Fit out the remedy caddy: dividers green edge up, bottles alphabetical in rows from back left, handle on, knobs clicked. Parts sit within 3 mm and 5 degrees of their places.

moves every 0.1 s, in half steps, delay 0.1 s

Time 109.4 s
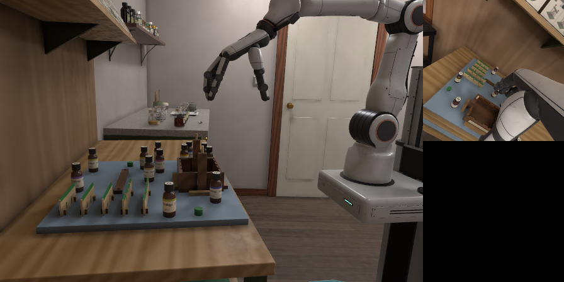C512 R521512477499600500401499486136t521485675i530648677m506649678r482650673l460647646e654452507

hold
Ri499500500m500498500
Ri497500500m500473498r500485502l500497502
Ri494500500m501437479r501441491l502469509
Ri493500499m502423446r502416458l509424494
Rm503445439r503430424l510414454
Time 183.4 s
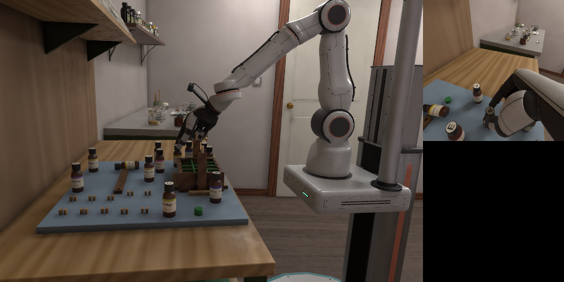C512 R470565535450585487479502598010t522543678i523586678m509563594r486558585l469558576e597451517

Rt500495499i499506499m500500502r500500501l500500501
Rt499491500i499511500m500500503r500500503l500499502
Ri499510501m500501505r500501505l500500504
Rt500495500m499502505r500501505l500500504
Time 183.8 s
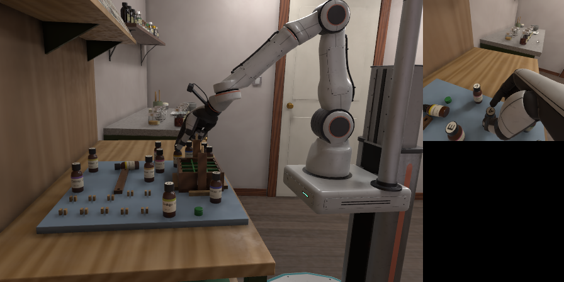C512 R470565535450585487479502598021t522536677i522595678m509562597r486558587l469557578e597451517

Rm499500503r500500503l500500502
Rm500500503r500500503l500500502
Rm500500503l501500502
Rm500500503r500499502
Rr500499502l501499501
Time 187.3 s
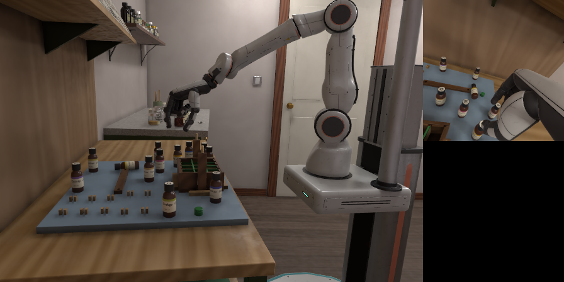C512 R469545535483597481402485508026t522533677i521599679m509562605r486557594l470555585e604450519

R496498498518438495500
R496498498518432495500
R496500498518430495500
R498518498518434495500
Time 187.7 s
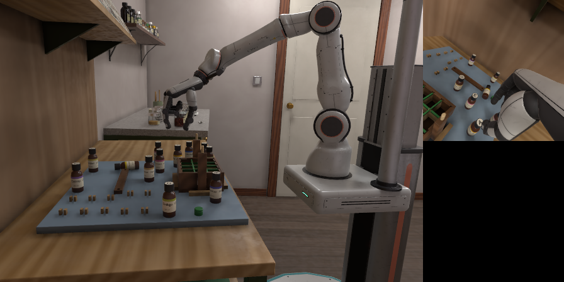C512 R469545535494599490409491460026t522533677i521599679m509562605r486557594l470555585e592452524

R500540496516440495500
R500550496512454495500
R500544498508470496500
R502526500504484498500
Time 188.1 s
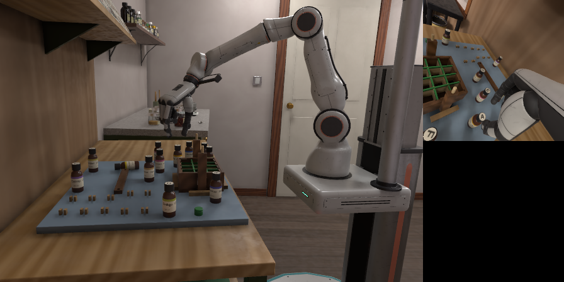C512 R468554535499600500428499430026t522533677i521599679m509562605r486557594l470555585e580455528

R504510500
hold
R502498500
Rt500502500i500497500
R502508500t500506500i500493500
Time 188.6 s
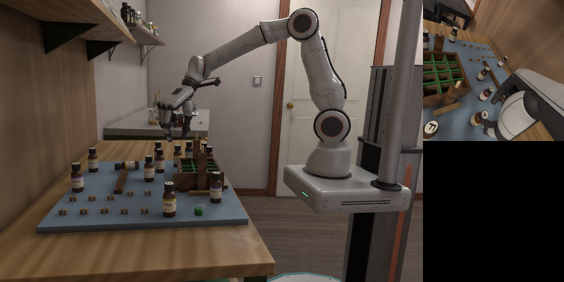C512 R468556535499600500430500429026t522533677i521599679m509562605r486557594l470555585e579456529

R504524498
R504534498t499505500i500492499
R502532498t499504500i500493500
R502526500t499504500i500493500
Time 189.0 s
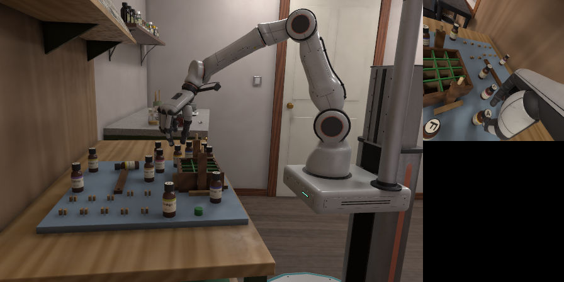C512 R469562534500600500430500429014t521540677i522590678m509562605r486557594l470555585e577456529

R502516500t500505500i500494500
R502506500t500505500i501493500
Rt500501499i500497499
Rt501507498i502492497m500500499r500500498l500500499
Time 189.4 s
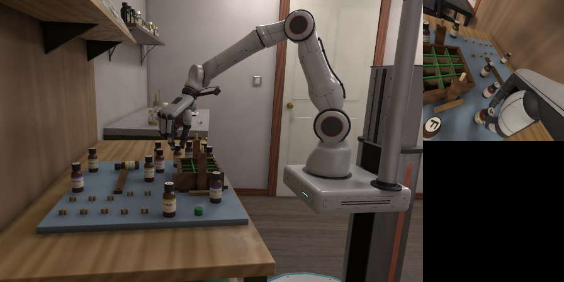C512 R469564534499600500430500429009t521543677i522585679m509562605r486557594l470555585e577457530

Rt501514496i502486495m500499495r500500496l501500496
Rt502519495i503483494r500500496
Rm500500495r500500496l501501496
Rm500500495r500500496l501501496
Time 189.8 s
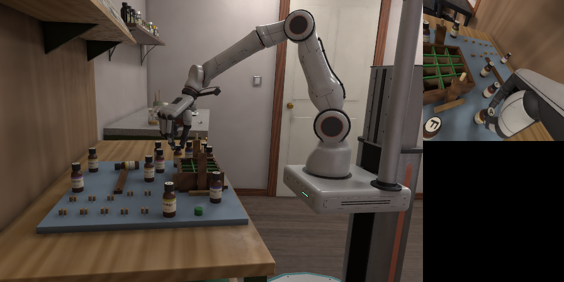C512 R469564534500600500430500429007t521544676i523583678m509561600r486557589l470556580e577457530

R502494500r500500496
R502484500m500500496r500501496l500501497
R502468500m500500496r500501496l500501497
R504442492
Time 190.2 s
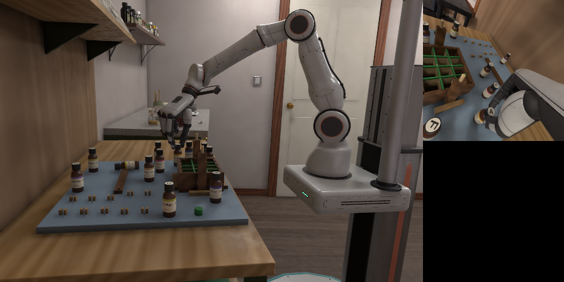C512 R469561534499600500430500429007t521544676i523583678m509562595r486558584l470557576e578456529

R507416478m500500496r499501496l500501497
R514410453
R522424425m500501497r499501497l500501498
R527452401m500502498r500502498l500501499
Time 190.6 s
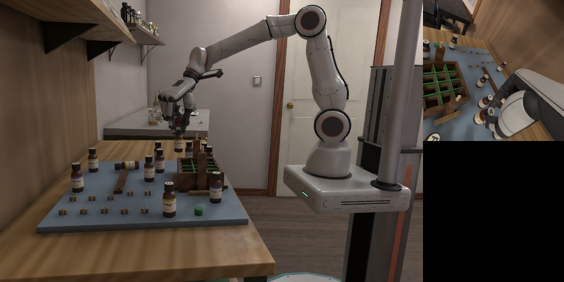C512 R471544525499600500430499429008t521544676i523583678m509562591r486558581l469558573e587453524

R530476387
R530492385
R530498383
R532498383
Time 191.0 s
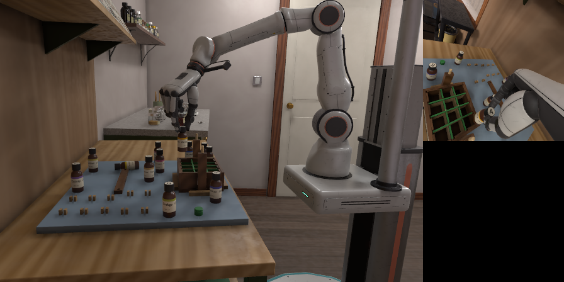C512 R477541500500600501430500429008t521544676i523583678m509564590r486560580l469559572e597451519

R532500383498500500500
R527502403
R520508425
R512518455
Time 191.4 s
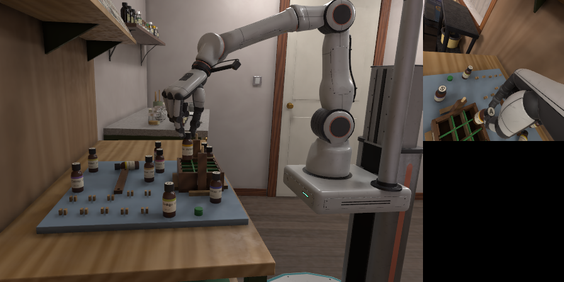C512 R483542478500600501430501429008t521544676i523583678m509564590r486560580l469559572e601450517

R507528478
R502522496
R502508502
hold
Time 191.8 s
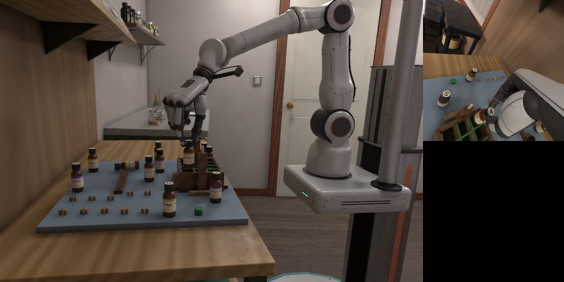C512 R484547475500600500430500429008t521544676i523583678m509564590r486560580l469559572e600450517

hold
R498506502
R498514502t503518495m500500499r499501499
R500522504
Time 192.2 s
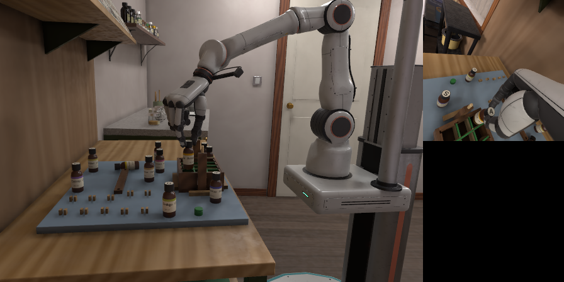C512 R483548475500600500430500429008t521544676i523583678m509564590r486560579l469559572e600451517

R502526502
R500534502
R500540500
R502540500
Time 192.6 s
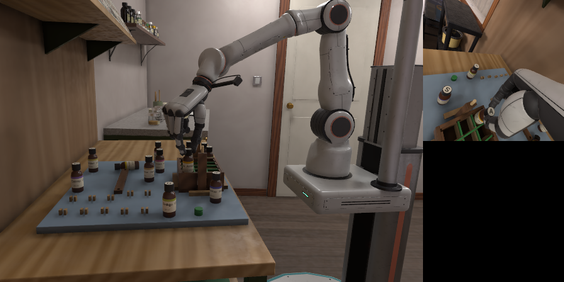C512 R483556475500600500430500429008t522544676i523583678m509564589r485561579l469559572e597451516

R504534500
R502520502
R502510502
hold
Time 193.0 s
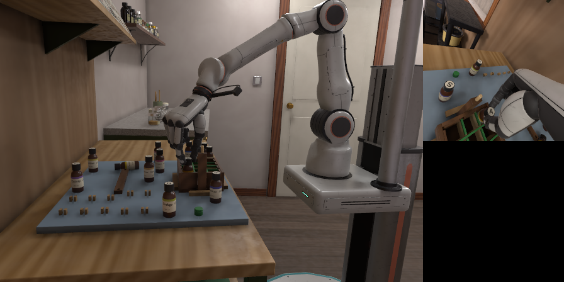C512 R483561475500600500430500429008t522544676i523583678m509564589r485561579l469559572e594451516

hold
R502502500t502514496i502488496
Rt501505499i501496499
R502502502t500499500i500501500
Rt500498500
R500498500t500498500i499501500
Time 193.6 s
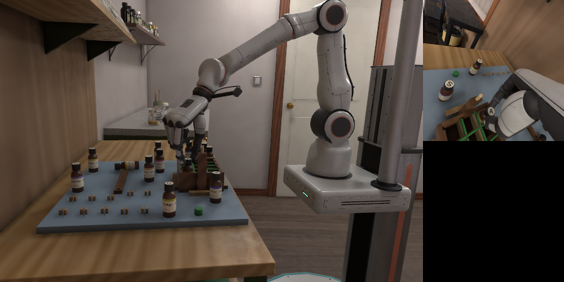C512 R483561475500600500430500429011t522542677i523585678m509564589r485561579l469559572e594451516

R500492500t500498500i499502500
R502478502t500495500i499508500m500499502r500499502l500499502
R502460502t500490500i499513500m500500503r501496504l500500504
R502434504t500492500i499512500m500498510r500498509l500499505
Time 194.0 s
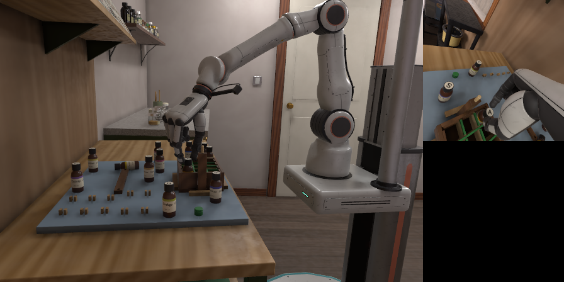C512 R483557475500600500430499429020t521537677i522593678m510563590r486559581l468559574e596451516

R502416510t500497500m500499506r500499506l501497508
R498426534m499499510r500500504
R497448560m499500507r500500503l501499503
R494474590m499500507r500500503l501500503
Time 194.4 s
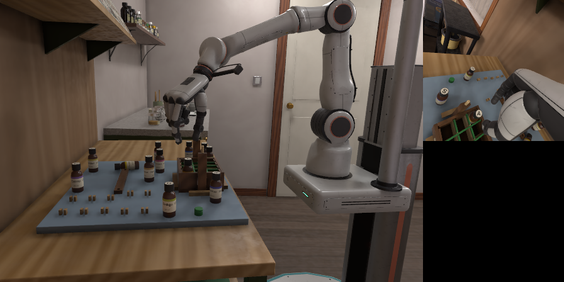C512 R483543482499600500430499429026t521533677i521600678m509561602r486557588l469556582e602450517

R492490614r500500503
R494500626r500500503
R494500626r500500503
R492500628
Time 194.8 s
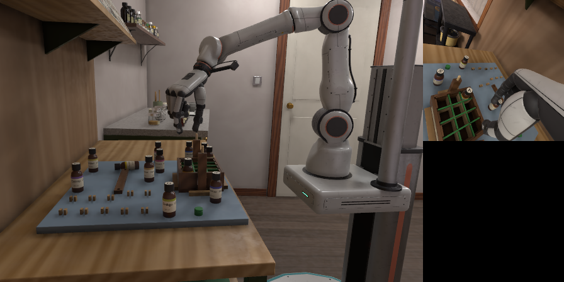C512 R481541507499600499430498429026t521533677i521601678m509561604r486557592l470556584e600450519

R492502630
R492506628
R494518626
R494542618
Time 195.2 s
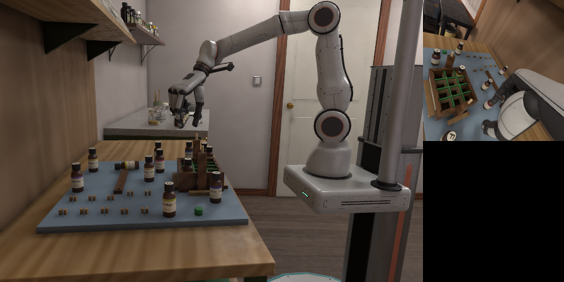C512 R479543534499600499430499429026t521533677i521601678m509561605r486557593l470556584e592452525

R495564606
R496564578
R498546546
R501524520
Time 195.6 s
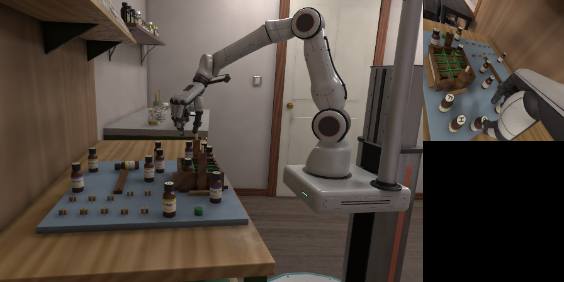C512 R478555551500600499430499429026t521533677i521601678m509561605r486557593l470556584e583455532

hold
hold
R502498500
R502500500t500503500i500496500
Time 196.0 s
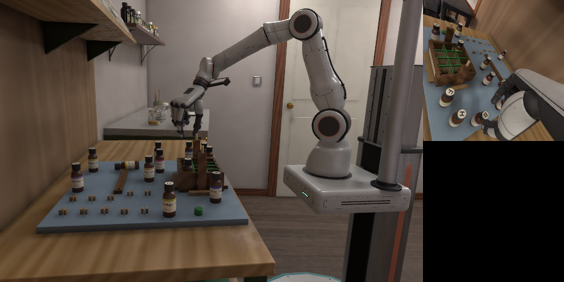C512 R478556552500600500430500429026t521533677i521601678m509561605r486557593l470556584e582455532

R500514500t500505500i500494500
R500528498i500494500
R502534500t500504500i500493500
R502530500t500504500i500493500
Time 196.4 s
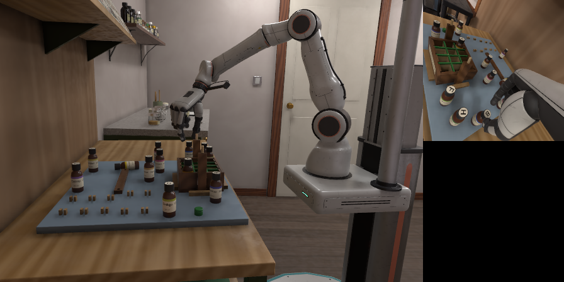C512 R478561552500600500430500429018t522538677i522595679m509561605r486557593l470556584e581456533

R502522500t500504500i500493500
R502514498t499504500i500493500
Rt500504500i501493500m500500501
R502500500t500504500i501493499
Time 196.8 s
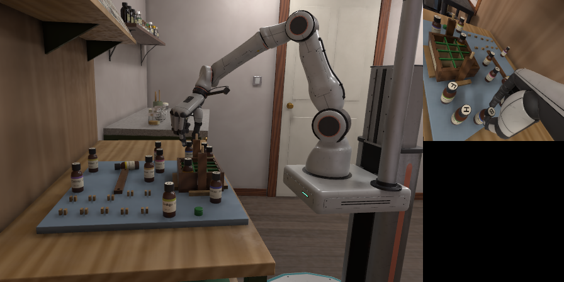C512 R478564552500600500430500429010t521543677i522586679m509562605r486557593l470556584e580456534

Rt500501500i500497499
Rt501507498i501492497m500500498r500500499l500500499
Rt501514496i502486495m500499495r500500496l501500496
Rt502518494i503482494
